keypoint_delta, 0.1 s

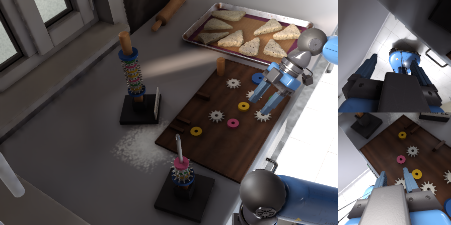R 197 730 710, -61 74 -28, -41 1 91, 48. L 104 736 293, 0 100 0, 14 0 99, 94. Base. Camera 818, -7 72 69, 99 10 0

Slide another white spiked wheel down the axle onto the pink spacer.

R516526518499500501500500501 L500500500 B500500500
